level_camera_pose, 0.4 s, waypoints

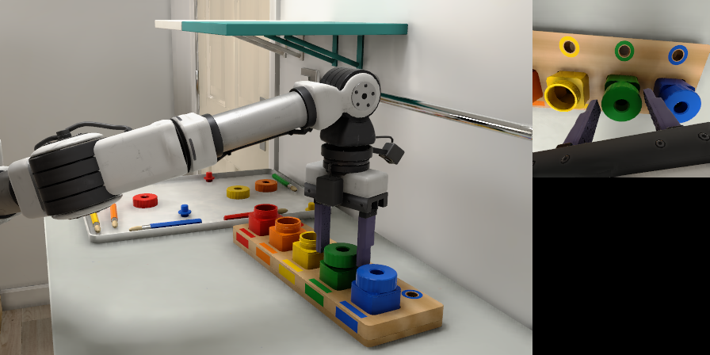R 111 322 806, 0 100 0, 70 0 -71, 63. Base. Camera 402, 0 26 97, 100 -1 0
R528581452500600500570500429063 B500500500

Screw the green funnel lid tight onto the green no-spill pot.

R528581452500600500589500455049
